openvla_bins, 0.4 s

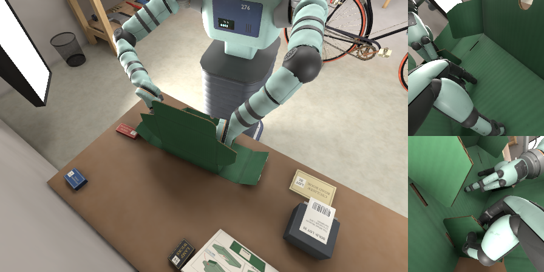R -136 8 870, -13 80 58, 89 35 -29, 0, tips 16 29 90, 16 41 91, 5 38 51. L -6 40 875, 3 55 83, 89 36 -27, 52, tips 16 7 103, 13 -79 106, 5 -37 62. Base. Camera 761, -5 -56 -83

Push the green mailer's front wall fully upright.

128 129 130 128 128 128 1 127 128 127 128 128 128 128 128 128 128 85 77 123 125 130 68 127 109 124 128 139 124 129 128 126 128 128 128
